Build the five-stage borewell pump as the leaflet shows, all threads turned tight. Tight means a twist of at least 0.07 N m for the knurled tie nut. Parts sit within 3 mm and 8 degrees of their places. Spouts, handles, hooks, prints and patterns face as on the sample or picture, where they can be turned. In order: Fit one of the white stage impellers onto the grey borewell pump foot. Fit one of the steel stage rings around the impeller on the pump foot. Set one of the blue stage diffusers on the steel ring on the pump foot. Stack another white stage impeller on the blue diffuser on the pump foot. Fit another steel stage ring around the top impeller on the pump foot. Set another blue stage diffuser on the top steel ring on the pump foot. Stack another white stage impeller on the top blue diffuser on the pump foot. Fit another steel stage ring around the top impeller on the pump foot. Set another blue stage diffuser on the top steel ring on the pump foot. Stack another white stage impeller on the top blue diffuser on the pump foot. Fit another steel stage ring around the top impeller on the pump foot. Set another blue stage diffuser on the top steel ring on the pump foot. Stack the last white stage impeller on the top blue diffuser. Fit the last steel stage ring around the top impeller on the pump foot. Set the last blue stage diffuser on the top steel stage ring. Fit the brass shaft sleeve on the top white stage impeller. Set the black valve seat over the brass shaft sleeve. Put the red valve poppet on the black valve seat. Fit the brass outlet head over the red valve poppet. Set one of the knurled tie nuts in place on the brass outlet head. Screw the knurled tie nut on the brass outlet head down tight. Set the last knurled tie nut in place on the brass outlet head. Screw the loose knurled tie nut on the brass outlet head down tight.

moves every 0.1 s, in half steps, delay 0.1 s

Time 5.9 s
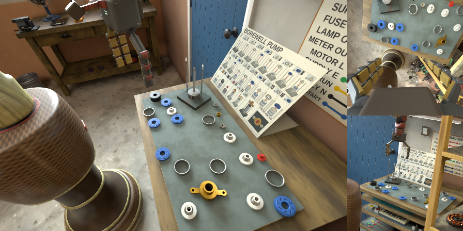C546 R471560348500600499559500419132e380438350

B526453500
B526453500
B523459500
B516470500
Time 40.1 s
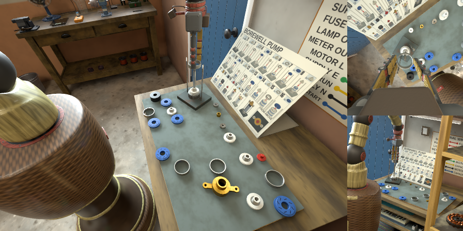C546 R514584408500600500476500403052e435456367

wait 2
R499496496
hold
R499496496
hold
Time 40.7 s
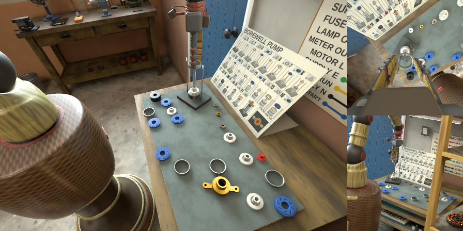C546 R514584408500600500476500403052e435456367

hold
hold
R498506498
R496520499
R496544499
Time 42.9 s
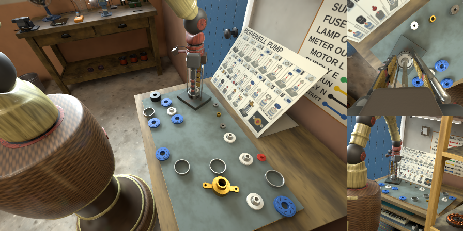C546 R514618408500600500475500403052e449472374

R500498498
hold
hold
hold
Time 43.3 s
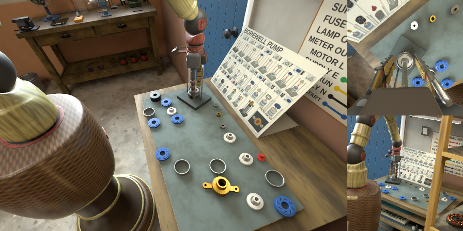C546 R514618408500600500475500403065e449472374

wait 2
R498484498
R498468498
R498442498
R498422498
R498404498
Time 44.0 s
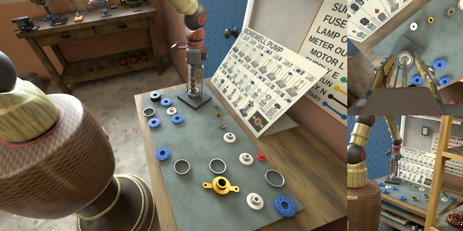C546 R514612408500600500475500403065e446469373

R495396497
R495392493500508500500
R490398487500516500500
R482420472500520502500
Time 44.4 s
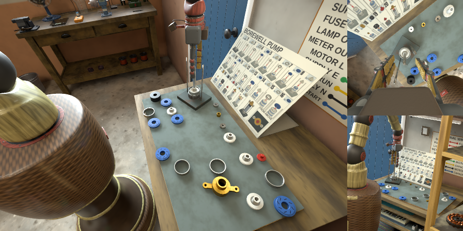C546 R513592408501600500473500404065e437459368

R472444458500520502500
R463480439500522502500
R455510428498526500500
R450540422498530500500
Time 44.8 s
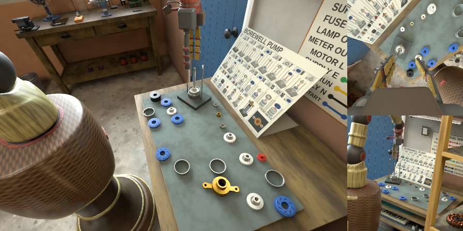C546 R508580400501600501459501409065e428451361

R453554426500530500500
R456570432500530502500
R463578439500530502500
R468586448498530500500
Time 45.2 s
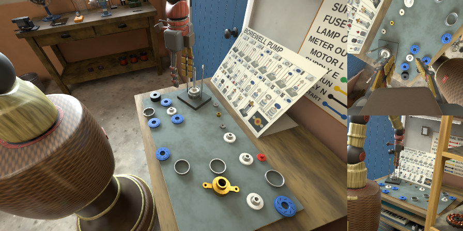C546 R499591384500600501440501420065e426450356

R474590457498526500500
R480590473500520500500
R488584484500514500500
R495570493
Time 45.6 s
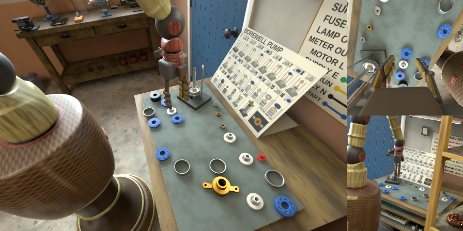C546 R493610375499600500426500433065e433456355

R498556498500502498500
R498538500
R496522501
R498508500
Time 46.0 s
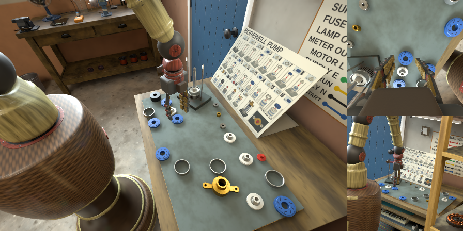C546 R493623375500600500424500435065e441464357

hold
hold
hold
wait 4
R498508498
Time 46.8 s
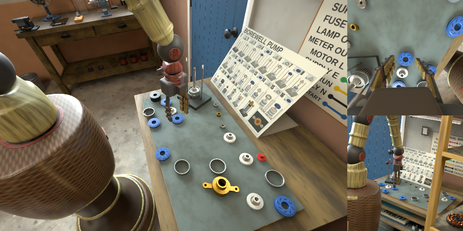C546 R493625375500600500424500435065e441465358

R497520496500498500500
R497526496
R498522498
R498512498
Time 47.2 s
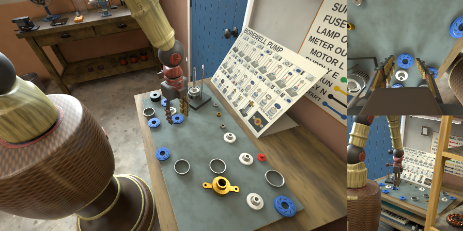C546 R493629374500600500424500435065e444467358

hold
hold
hold
R498496500500500500483
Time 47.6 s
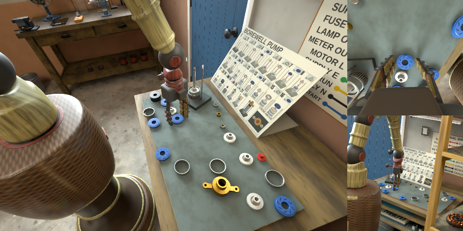C546 R492630374500600500424500435065e445468359

hold
hold
hold
hold
hold
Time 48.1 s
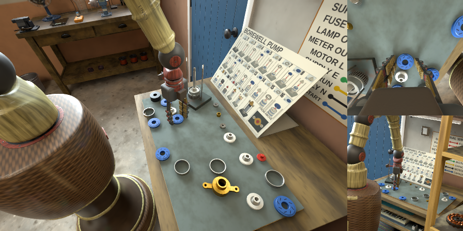C546 R492630374500600500424500435059e445468359

hold
hold
R498494498
R498484498
R498468500
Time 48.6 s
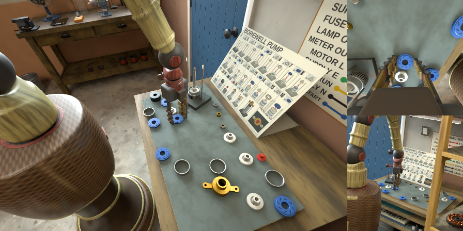C546 R492630374500600500424500435052e445468359

R503442506500492500500
R506420513500484500500
R514404526500478500500
R520398538500474500500
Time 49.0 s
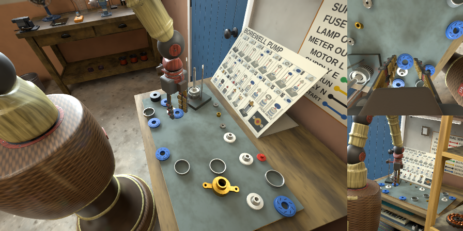C546 R493622375500600500427500432052e438462357

R527398547498470500500
R530402552500468502500
R534408556500468502500
R537414559500468500500
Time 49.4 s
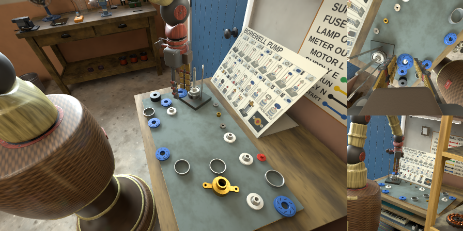C546 R499599385500600500444500417052e430454358

R540420563500470500500
R540428567500472500500
R540446563502478500500
R534470556502482500500
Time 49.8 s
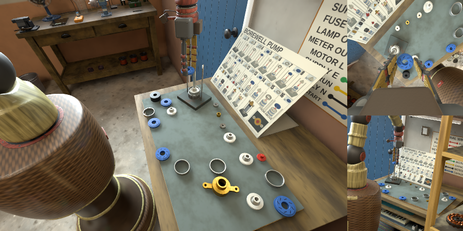C546 R508583398500600499464499407052e429452361

R526498541502486500500
R516518526500488500500
R506526511
R500520502502496498500
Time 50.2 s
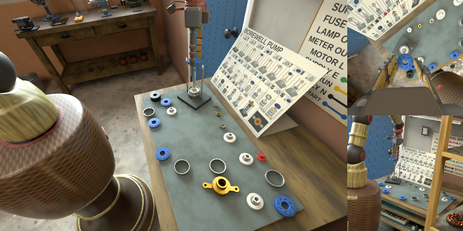C546 R514581408499600499475499403052e434455366

R497510496
Re515502508
hold
hold
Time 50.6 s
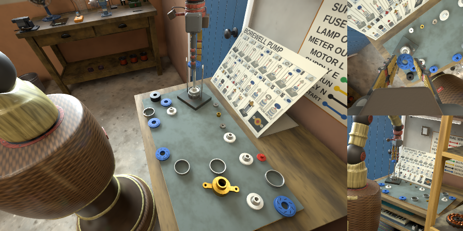C546 R514585408500600500476500403052e435456367

R500512498
R498530498500502500500
R498558498
R500578500
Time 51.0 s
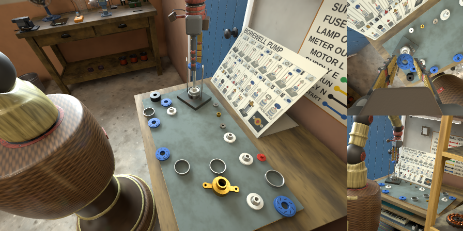C546 R514588408500600500476500403052e437457368

R500590498
R500586498
R498570498
R498552498
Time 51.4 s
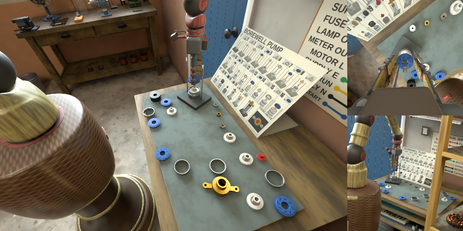C546 R514606408500600500476500403052e444466372

R498536498
R500524498
R498512498500500500500
hold
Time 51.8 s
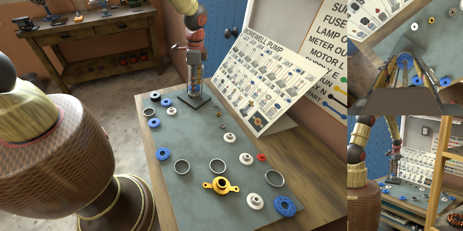C546 R514615408500600500476500403052e448470373

hold
R498496498500500500513
hold
hold
hold
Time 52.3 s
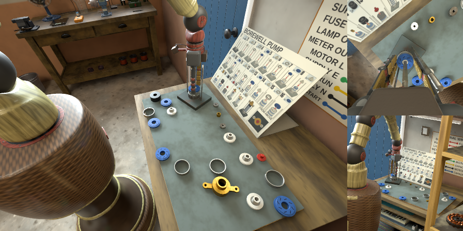C546 R514616408500600500476500403052e448471374

hold
hold
hold
hold
R500484498
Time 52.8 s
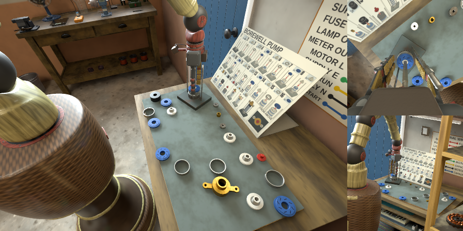C546 R514616408500600500476500403065e448471374

R500466498
R498436498
R495414497
R498394498
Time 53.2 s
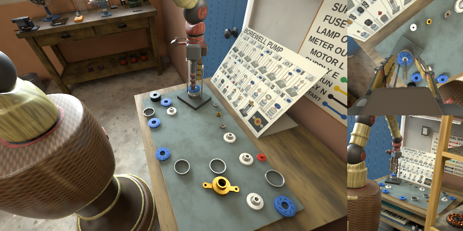C546 R514607408500600500476500403065e445467372

R498386498
R501386494500502502500
R506396483500506502500
R517418461500508500500
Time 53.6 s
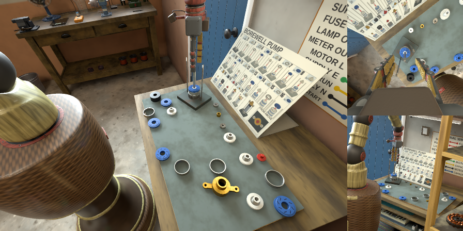C546 R514584407500600500475501403065e436457367

R528446439498510500500
R538478418498512502500
R545506405500512502500
R546530400500514500500
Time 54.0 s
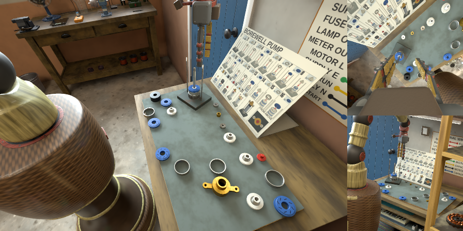C546 R519575397500600500468500405065e435453361

R544542403500514498500
R541550405498514498500
R539556409498514498500
R538562416498516498500
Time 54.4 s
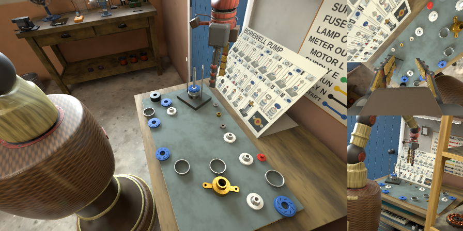C546 R530585374500600500458500409065e443457354

R537568418500516498500
R535574422500514500500
R534576426498512498500
R527578437498512498500
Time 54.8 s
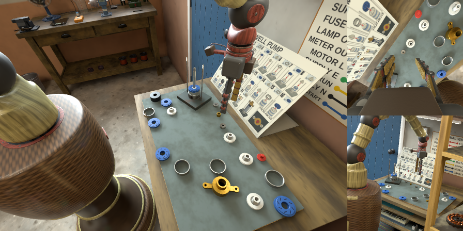C546 R538598359499600501449500414065e453466347

R521578448498510498500
R513570468500508498500
R508560483499506496500
R501542496
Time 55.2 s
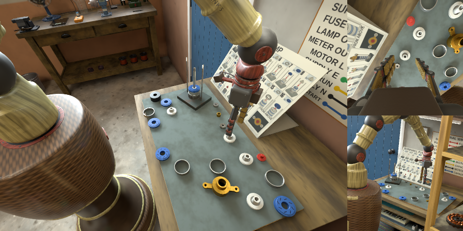C546 R543617347499600501442500418065e463476342

R496526501
R498508502
R496502501500500500500
hold
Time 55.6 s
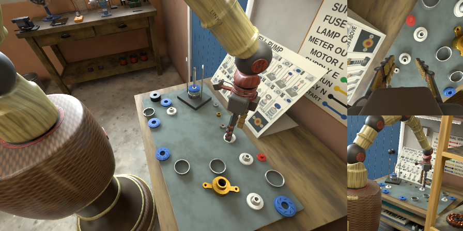C546 R543622347500600500442500419065e465480342

hold
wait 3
R496494503
hold
R496496501
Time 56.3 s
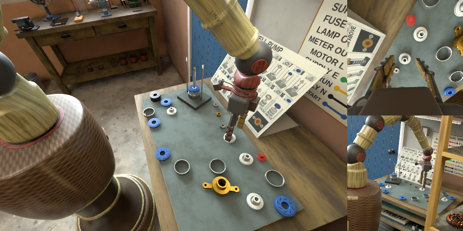C546 R543622347500600500442500419065e465480342

hold
hold
R496502501500496500465
R496508503500494500500
R495518505500492500500
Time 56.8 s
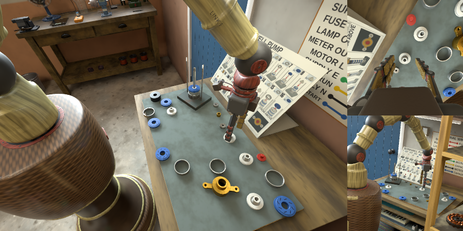C546 R543623347500600500443500418065e465481342

R497522505500494500500
R496520503500496498500
R498512500500498498500
R496506499
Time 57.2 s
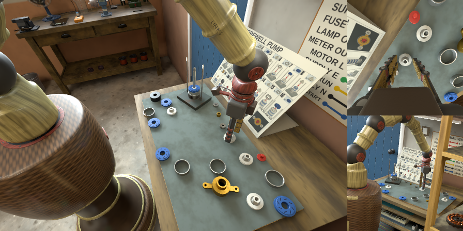C546 R543628347500600500446500416044e467483343

hold
R498496500
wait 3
R496496501500500500482
hold
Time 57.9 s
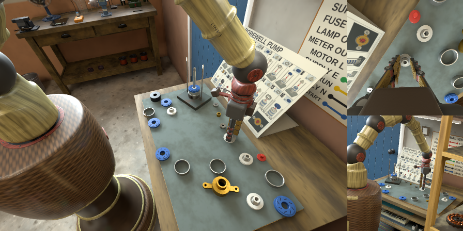C546 R543629347500600500446500416030e468484343

hold
R498496500
hold
hold
hold
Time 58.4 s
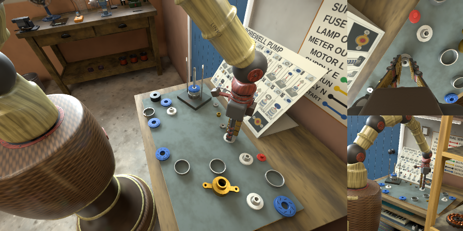C546 R543629347500600500446500416018e468484343

hold
hold
hold
R496488501
R496476501
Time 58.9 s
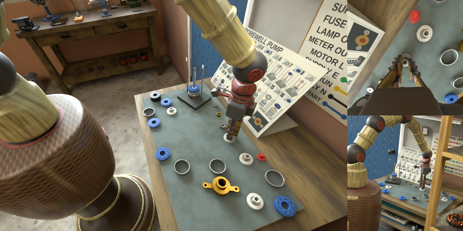C546 R543628347500600500446500416016e468484343

R495452507500498500500
R490428516500496500500
R482410531500494500500
R474404546500492500500
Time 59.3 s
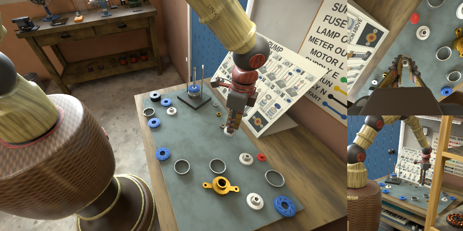C546 R542618349500600500448500415016e464478343

R470406559500490500500
R467408565500488502500
R464414570500488502500
R462418574500488502500
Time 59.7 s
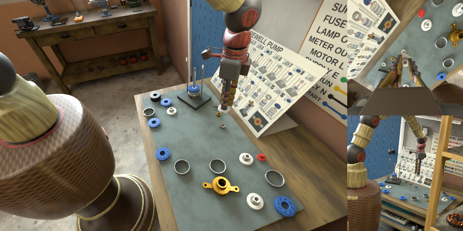C546 R536599362501600500455500411016e453466348

R459422579500488502500
R458424583500488502500
R458430585500488500500
R456434587502490500500
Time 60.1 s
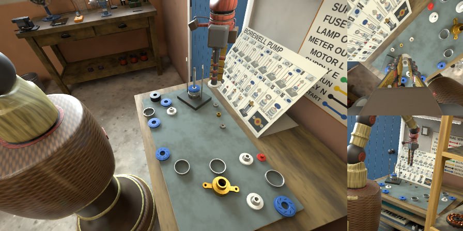C546 R528583378500600499462500407016e442457354

R455444592502490502500
R453454594500490502500
R456476589500490502500
R463500576502492502500
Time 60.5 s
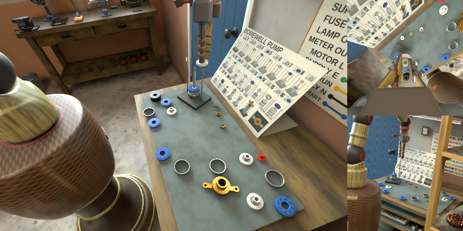C546 R519573398500600499469499405016e434453360

R472524555502494502500
R482542531502494500500
R492544513
R496534503
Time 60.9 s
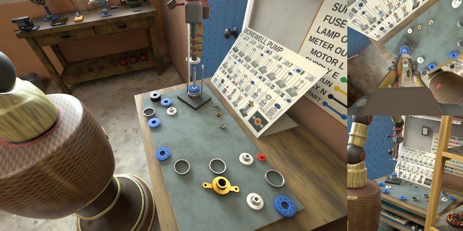C546 R514579408500600500474500403016e433454366

R498518498
hold
R500498498
hold
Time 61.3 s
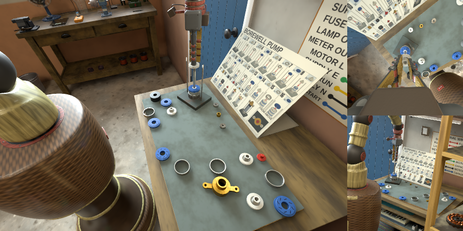C546 R513583408500600500474500403016e434456367

hold
hold
hold
R499496496
hold
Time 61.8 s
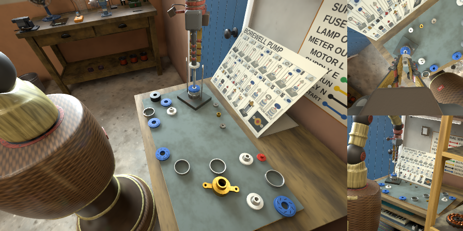C546 R514583408500600500474500403016e435456367

R499496496
hold
hold
R500504498500502500500
R500512498500504500500
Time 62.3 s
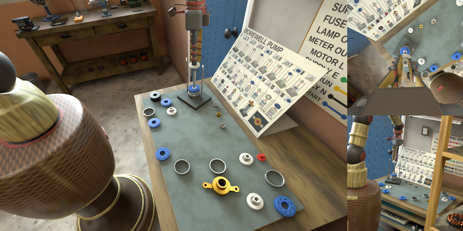C546 R514583408500600500474500403016e435456367

R500524498
R498528498500502500500
R498528498
R498522498
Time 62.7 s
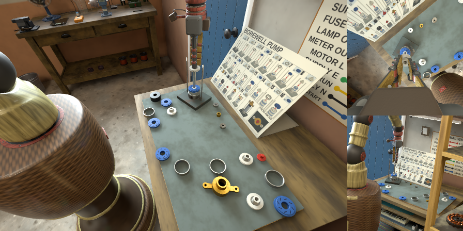C546 R514588408500600500472500404016e437458368

R498512498
hold
hold
hold
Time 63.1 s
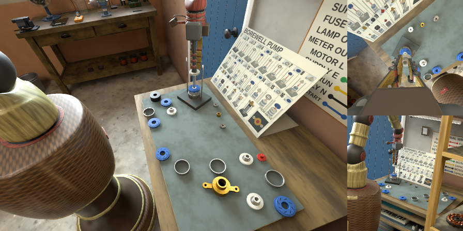C546 R514591408500600500472500404015e438459368

R498510498
R500526498
R500546498
R500560498
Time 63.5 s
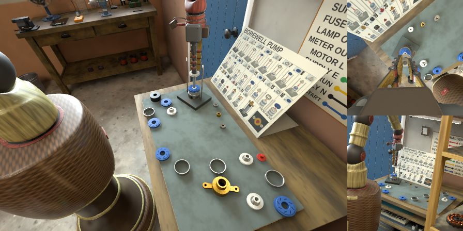C546 R514594408500600500472500404015e439460369

R500566498
R500560498
R500542498
R500524498
